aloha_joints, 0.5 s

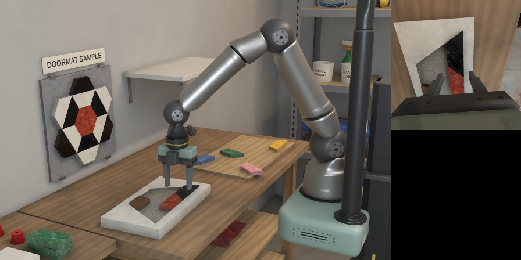R joints -38 22 -1 110 0 48 121, 418 281 923, 0 0 -100, -100 -9 0, 62. Torso joints 470. Camera -307 1464 1490, 47 -84 -28, -88 -48 -2
[-0.660, 0.384, -0.023, 1.918, 0.009, 0.836, 2.110, 0.56, 0.470]

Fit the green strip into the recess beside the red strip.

[-0.408, 0.236, -0.045, 2.069, 0.008, 0.834, 1.572, 0.56, 0.470]
